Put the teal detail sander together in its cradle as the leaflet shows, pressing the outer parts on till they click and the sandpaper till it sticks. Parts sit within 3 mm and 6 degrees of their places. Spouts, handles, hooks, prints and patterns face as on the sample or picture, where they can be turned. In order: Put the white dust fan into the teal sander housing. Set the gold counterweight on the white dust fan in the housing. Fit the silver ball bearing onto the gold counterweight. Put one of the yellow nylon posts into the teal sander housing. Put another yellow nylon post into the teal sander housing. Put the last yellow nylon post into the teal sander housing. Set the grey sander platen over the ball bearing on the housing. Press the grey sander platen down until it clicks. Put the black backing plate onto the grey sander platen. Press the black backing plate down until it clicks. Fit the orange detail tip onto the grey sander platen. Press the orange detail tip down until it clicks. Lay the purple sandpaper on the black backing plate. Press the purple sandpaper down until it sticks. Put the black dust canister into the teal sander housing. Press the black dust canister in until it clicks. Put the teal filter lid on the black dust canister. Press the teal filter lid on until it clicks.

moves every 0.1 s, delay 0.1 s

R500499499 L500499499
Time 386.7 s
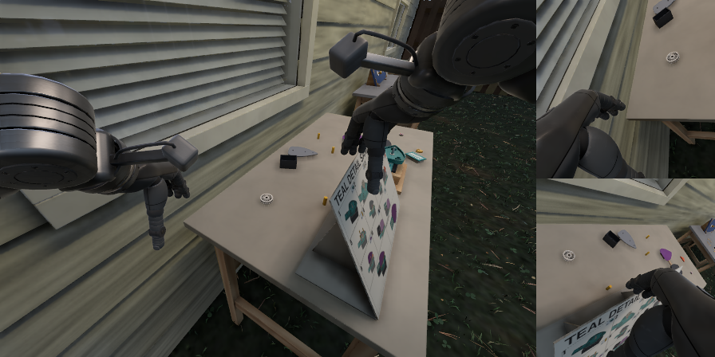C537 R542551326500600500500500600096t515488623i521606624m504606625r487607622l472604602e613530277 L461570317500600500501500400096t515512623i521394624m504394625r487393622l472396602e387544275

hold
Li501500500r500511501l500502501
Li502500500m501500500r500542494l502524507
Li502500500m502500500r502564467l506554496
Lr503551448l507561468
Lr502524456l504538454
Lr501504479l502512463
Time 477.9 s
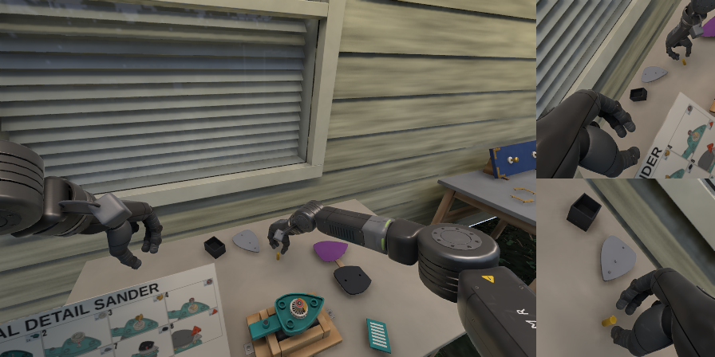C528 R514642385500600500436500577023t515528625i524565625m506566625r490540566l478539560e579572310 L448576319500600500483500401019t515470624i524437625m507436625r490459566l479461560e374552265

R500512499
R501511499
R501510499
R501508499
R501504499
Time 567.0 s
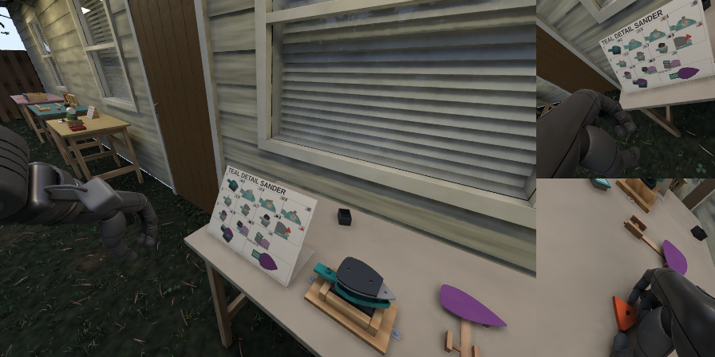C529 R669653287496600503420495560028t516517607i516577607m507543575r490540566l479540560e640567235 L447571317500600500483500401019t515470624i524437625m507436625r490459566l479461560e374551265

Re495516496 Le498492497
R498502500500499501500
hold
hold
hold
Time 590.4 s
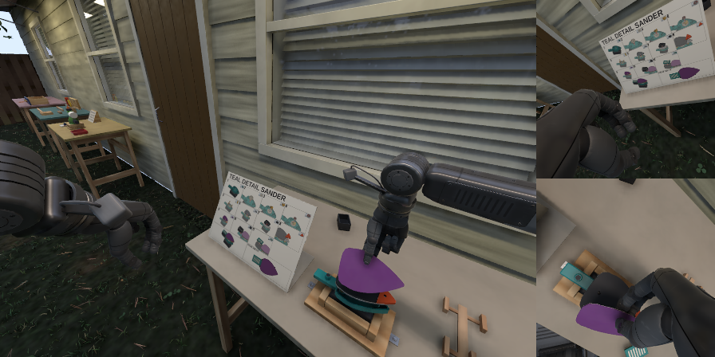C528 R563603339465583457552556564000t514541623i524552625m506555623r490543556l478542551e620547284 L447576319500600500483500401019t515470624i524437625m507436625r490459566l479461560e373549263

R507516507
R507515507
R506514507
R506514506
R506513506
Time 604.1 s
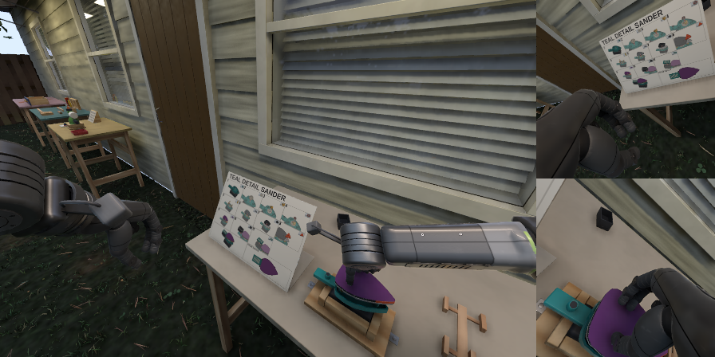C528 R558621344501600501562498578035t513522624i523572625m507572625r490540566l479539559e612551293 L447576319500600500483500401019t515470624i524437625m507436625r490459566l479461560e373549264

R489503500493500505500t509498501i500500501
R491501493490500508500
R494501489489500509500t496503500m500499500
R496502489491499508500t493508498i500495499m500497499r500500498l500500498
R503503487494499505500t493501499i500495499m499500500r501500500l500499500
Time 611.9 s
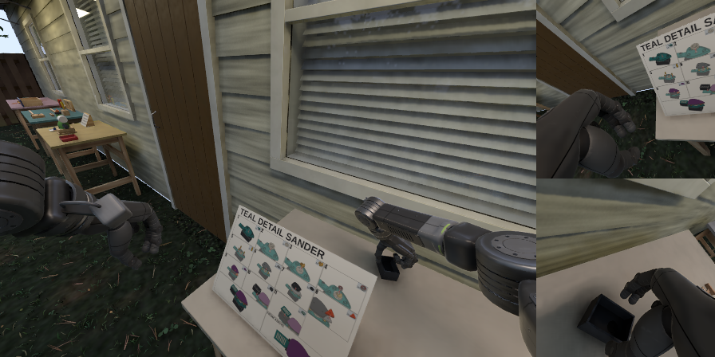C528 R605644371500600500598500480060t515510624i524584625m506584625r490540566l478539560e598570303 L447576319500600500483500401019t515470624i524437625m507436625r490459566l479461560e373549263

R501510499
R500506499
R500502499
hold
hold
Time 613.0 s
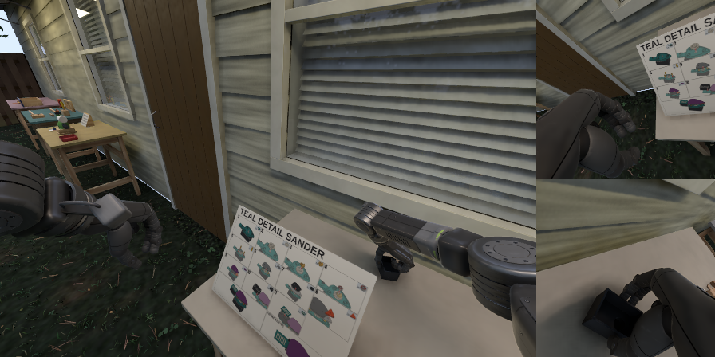C528 R605648371500600500598500480046t515517624i524577625m506578626r490540566l478539560e597573304 L447576319500600500483500401019t515470624i524437625m507436625r490459566l479461560e373549263

Rt500501500i499500500m500499500
Rt501513497i499495499m500494498r500500499l501500498
Rt502527493i499489498m499489496r500500497
Rt503534490i499484497m499484495l501500497
Ri499484497r500500497
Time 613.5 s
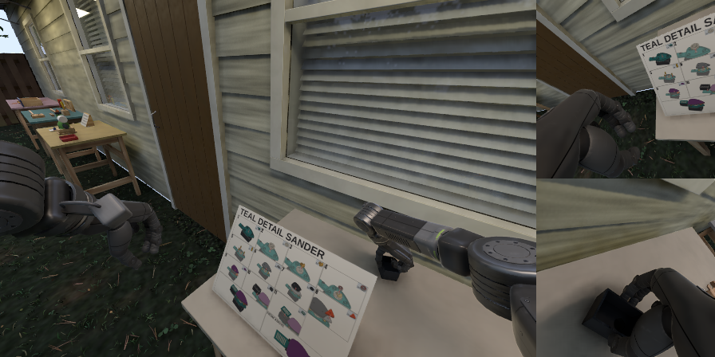C528 R605648371500600500598500480042t515519624i523576625m506576625r490540564l479539558e597573304 L447576319500600500483500401019t515470624i524437625m507436625r490459566l479461560e373549263

Rt502533490i499482496m500482494r500500497l501500497
Rr500500497
Rr500500497l500500498
Rr500500497l500500498
R500498499
R500491499500499500500t504534489r500501498l500501498
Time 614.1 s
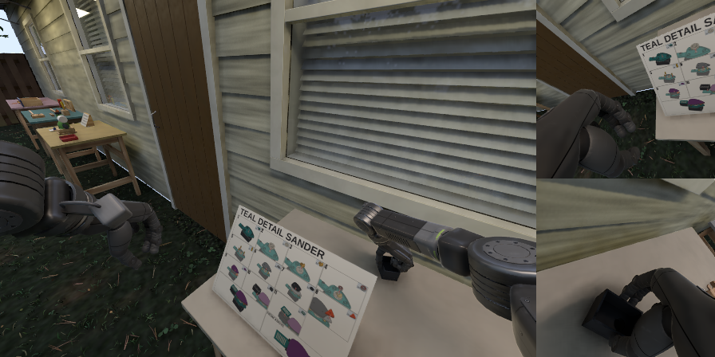C528 R605648371500600500598500480041t514519624i524575625m507575625r490540560l479540554e597573304 L448576319500600500483500401019t515470624i524437625m507436625r490459566l479461560e373549263

R499481499500496500500e507486498
R498470498500491500500e514477494
R496462497500486500500r499501499l500501499
R493460497500483501500
R490463497500481501500
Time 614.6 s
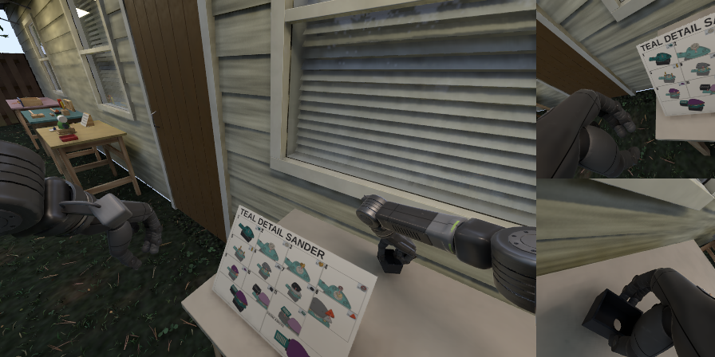C528 R604637371500600500600500492041t515519624i524575625m507575625r490541557l479541552e602565301 L448576319500600500483500401019t515470624i524437625m507436625r490459566l479461560e373549263

R486464497500481500500r500501499l500501499
R481464496500481500500
R475464495500481500500e508478491 Le500500500
R473465494500482500500
R476471495500485500500
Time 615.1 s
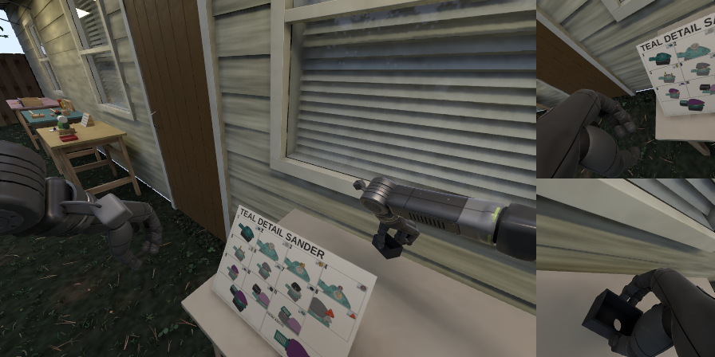C528 R595619369500600500597500525041t515519624i524575625m507575625r490542556l478542551e609554295 L447576319500600500483500401019t515470624i524437625m507436625r490459566l479461560e373549263

R484479496500489500500
R492489498500494500500
hold
hold
R500499499500500501500
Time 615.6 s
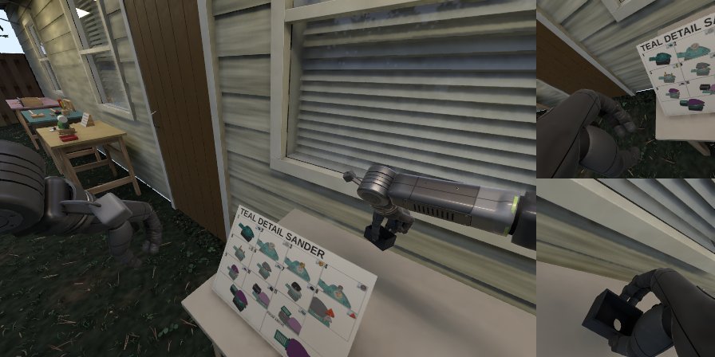C528 R588610368501600500591499542041t515519624i524575625m507575625r490542556l478542551e611549294 L448576319500600500483500401019t515470624i524437625m507436625r490459566l479461560e373549263

R500499499
B498501496
B491505484
B481512467
B472518451
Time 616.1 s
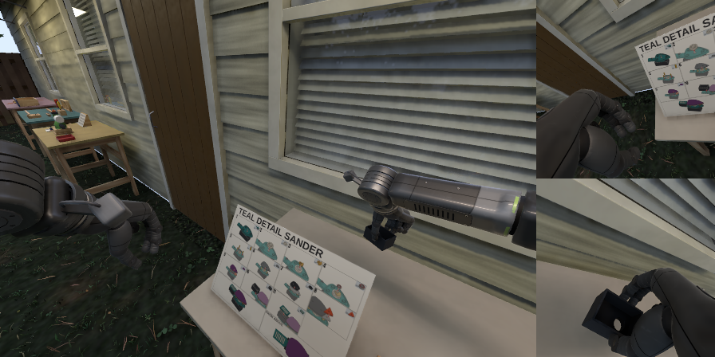C529 R587610368500600500591501542041t515519624i524575625m507575625r490542556l478542551e610550292 L447576318500600500483500401019t515470624i524437625m507436625r490459566l479461560e373549262

Rt505534489r500501499 B466522439
B463525433
B463525432
B465523437
B471519447
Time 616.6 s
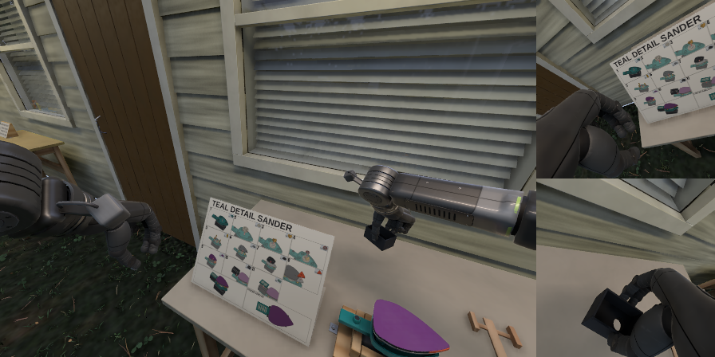C528 R588610368500600500591500542041t516519624i524575625m507575625r490543555l478542551e611550294 L447576319500600500483500401019t515470624i524437625m507436625r490459566l479461560e373549264

B478514460
B487508476
hold
hold
hold
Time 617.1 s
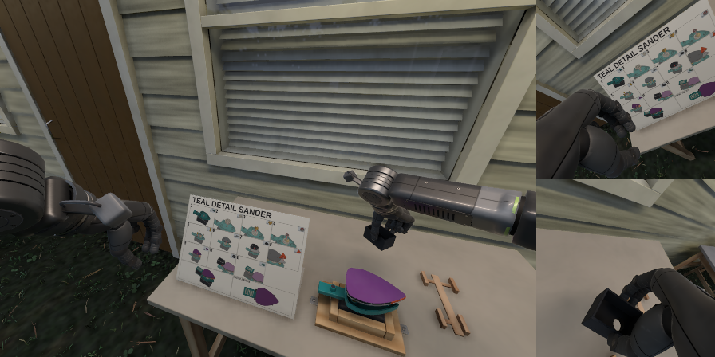C528 R588609369500600501591500542041t516519624i524575625m507575625r490543555l478542551e611550295 L448576319500600500483501401019t515470624i524437625m507436625r490459566l479461560e374549265

hold
hold
hold
R495488495500497500500
R490477493500494500500
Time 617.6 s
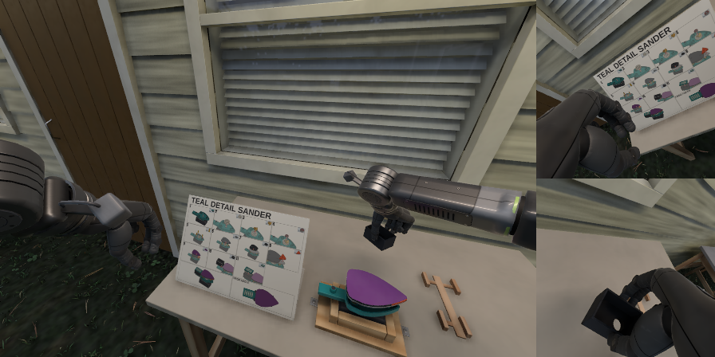C528 R588610368500600500591500542041t516519624i524575625m507575625r490543555l478542551e611550294 L447576319500600500483500401019t515470624i524437625m507436625r490459566l479461560e373549263

R482465488500489500500
R475460482500486500500t502534489m499483495
R467461477501484500500e504481490
R461468474501484500500e501483493
R456480471500483500500e498487497
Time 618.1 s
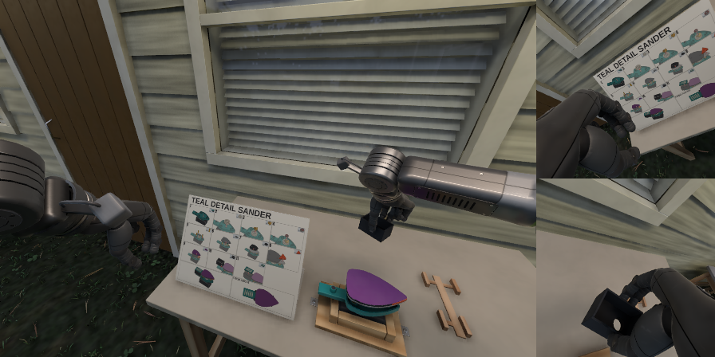C528 R577594361500600501581500559041t516519624i524575625m507575625r490543555l478542551e613543290 L447576319500600500483500401019t515470624i524437625m507436625r490459566l479461560e373549263

R454493470500483501500e495492501
R456510470500484501500
R461524473500484501500
R468537478499484500500
R475547483499484500500e497517509
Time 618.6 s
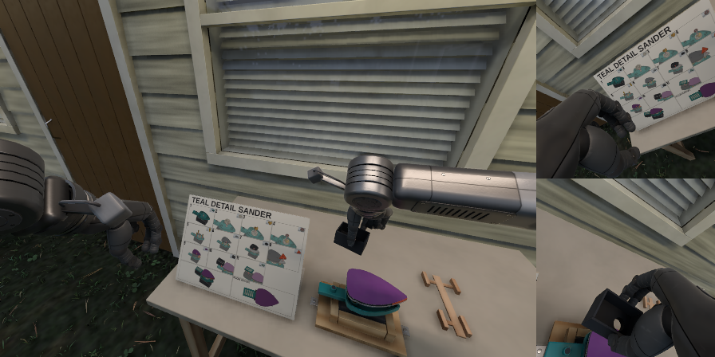C528 R555594347499600502560499580041t516519624i524575625m507575625r490543555l478542551e611540291 L448576319500600500483500401019t515470624i524437625m507436625r490459566l479461560e374549263

R484551489500484501500e501523506
R490552493500485501500e504525504
R496544496500489501500e503521503
R499533497500492501500
R500517498
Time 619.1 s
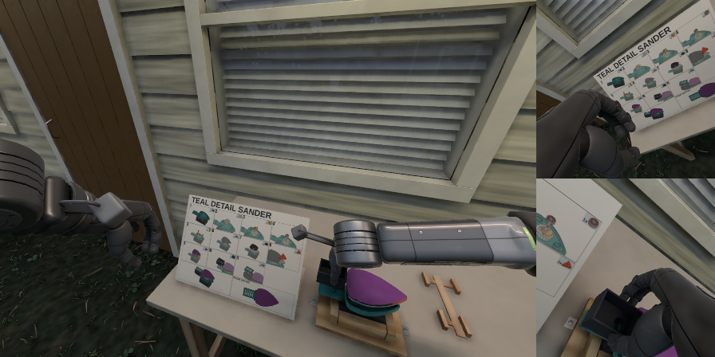C528 R546618341499600500537500593041t516519624i524575625m507575625r490543555l478542551e611550294 L448576319500600500483500401019t515470624i524437625m507436625r490459566l479461560e373549263

R500505499
hold
hold
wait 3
R501498500
hold
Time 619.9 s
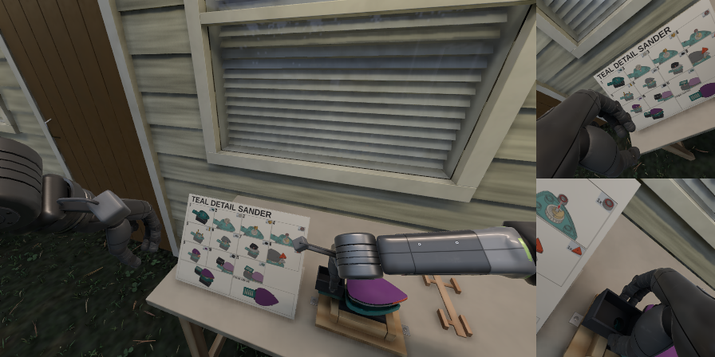C528 R546623341498600501534500594041t516519624i524575625m507575625r490543555l478542551e611553294 L448575318500600500483500401019t515470624i524437625m507436625r490459566l479461560e373549263

R501499500
hold
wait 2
R499502501501500499500
R499504503
R499503503500500499500
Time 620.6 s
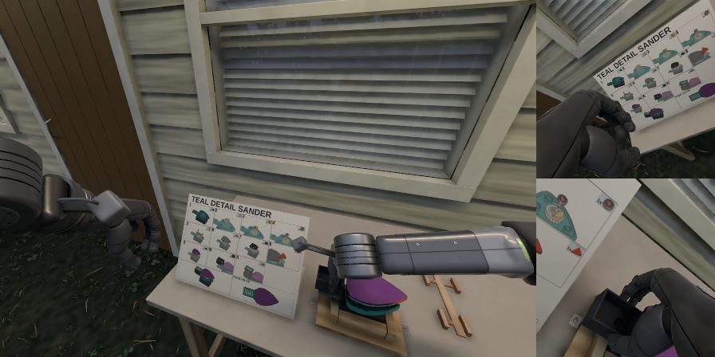C528 R546624342499600501534499594041t516519624i524575625m507575625r490543555l478542551e611553294 L448575318500600500483500401019t515470624i524437625m507436625r490459566l479461560e373549263

R500500501
hold
hold
R501501500
R502503501
R502505501
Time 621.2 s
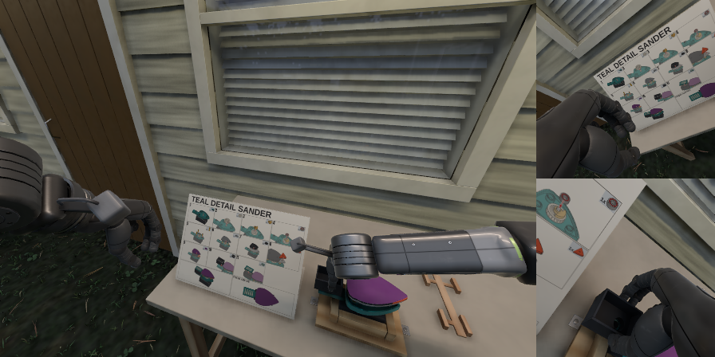C528 R546624343500600501534499594041t516519624i524575625m507575625r490543555l478542551e610553295 L448575318500600500483500401019t515470624i524437625m507436625r490459566l479461560e373549263

R501505500
R500505499
R500505499
hold
hold
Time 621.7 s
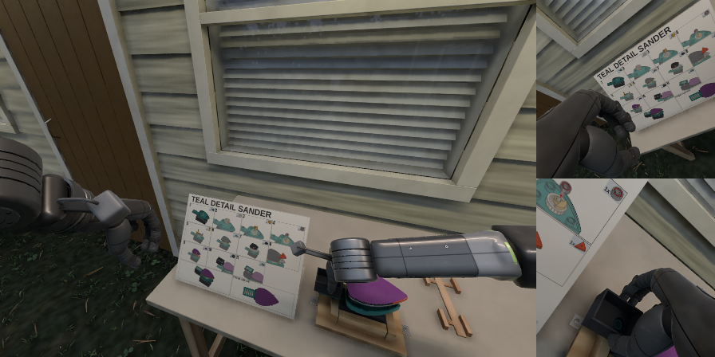C528 R546628343500600501534499594041t516519624i524575625m507575625r490543555l478542551e610555295 L448575318500600500483500401019t515470624i524437625m507436625r490459566l479461560e373549263

hold
Rt501518497i499491499m499491498
Rt499500500i500499500m500499500
Rt500499500i500501500m500501500
Rt500499500i500502500m500502500
Rt501499500i500502500m500502500
Rt500498500i500503500m500503500
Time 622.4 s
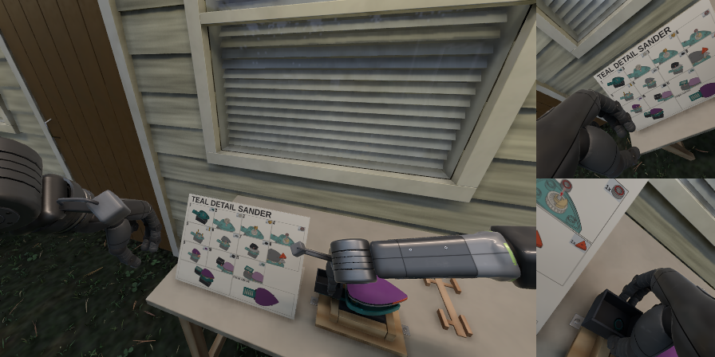C528 R546628343500600501534499594045t515516624i524577625m507577626r490543555l478542551e610555295 L448575318500600500483500401019t515470624i524437625m507436625r490459566l479461560e373549263

Rt500492500i500507500m500506500r500499504l501498502
Rt500494500i500505500m500505500l500499503
Rt500497500i499502500m500502500r500498507l501498506
Rr500499504l500499504
hold
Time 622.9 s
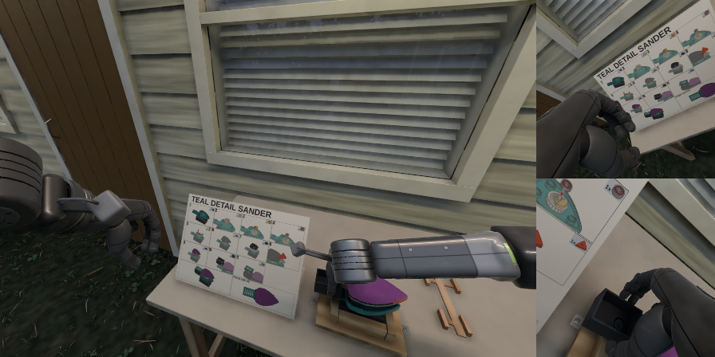C528 R546628343500600501534499594057t515510625i524583625m507582626r490541561l478540555e610555295 L448575318500600500483500401019t515470624i524437625m507436625r490459566l479461560e373549263

Rr500500502l500500502
hold
Rr500500502
R501496500r500500502l501500501
R501491499
R500486499
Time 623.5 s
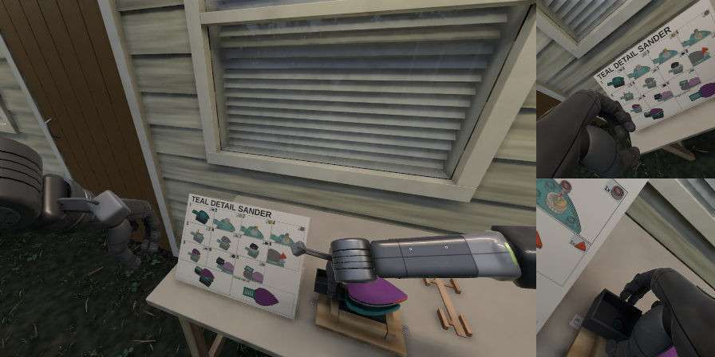C528 R546627343500600501534499594056t515511625i523582625m507582626r490541565l479540558e610555295 L448575318500600500483500401019t515470624i524437625m507436625r490459566l479461560e373549263

R500485499499501499500l500499501
R501488499
hold
hold
hold
